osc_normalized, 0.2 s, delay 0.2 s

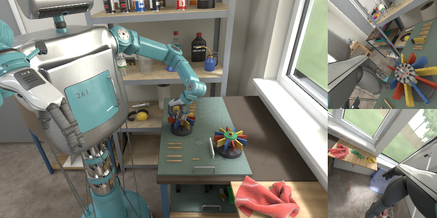R 390 -267 1288, 0 0 -100, 100 0 0, 96, tips 15 -12 123, 21 106 124, 4 106 125. L 264 347 930, -3 -2 -100, 99 12 -3, 6, tips 15 -32 124, 15 -62 126, 6 -45 73. Base. Camera 770 -412 1541, -52 68 -52, 81 58 -6

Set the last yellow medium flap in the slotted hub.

[0.000, 0.000, 0.000, 0.000, 0.000, 0.000, -1.00, 0.000, 0.000, 0.000, 0.000, 0.000, 0.000, 0.000, 0.000, 0.000, -0.121, 0.178, -0.007, -0.001, -0.003, 0.458, 0.87, 0.000, 0.000, 0.000, 0.000, 0.000, 0.000, 0.000, 0.000, 0.000, 0.000, 0.000, 0.000]
